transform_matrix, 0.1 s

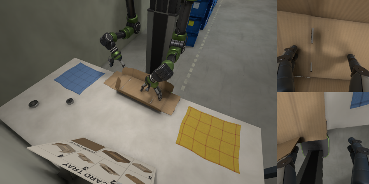R 342 -146 32, 0 0 -100, 5 -100 0, 126, tips 0 -75 145, 12 74 146, -12 74 147. L 432 215 16, 1 0 -100, 5 -100 0, 126, tips 0 75 145, 12 -74 147, -12 -74 147. Base. Camera 947 469 693, -54 -37 -76, -55 83 -2
right matrix: 0.999 0.045 0.001 0.342 0.045 -0.999 0.000 -0.146 0.001 0.000 -1.000 0.032; gripper: 0.126; thumb: 0.000 -0.075 0.145; index: 0.012 0.074 0.146; middle: -0.012 0.074 0.147
left matrix: 0.999 0.054 0.006 0.432 0.054 -0.999 0.005 0.215 0.006 -0.005 -1.000 0.016; gripper: 0.126; thumb: 0.000 0.075 0.145; index: 0.012 -0.074 0.147; middle: -0.012 -0.074 0.147
base: 0.000 0.000 0.000

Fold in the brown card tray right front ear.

right matrix: 0.999 0.044 0.000 0.363 0.044 -0.999 0.000 -0.143 0.000 0.000 -1.000 0.039; thumb: 0.000 -0.076 0.145; index: 0.012 0.073 0.147; middle: -0.012 0.073 0.147
left matrix: 0.999 0.054 0.000 0.430 0.054 -0.999 0.001 0.215 0.000 -0.001 -1.000 0.009; gripper: 0.117; thumb: 0.000 0.070 0.148; index: 0.012 -0.070 0.147; middle: -0.012 -0.068 0.149
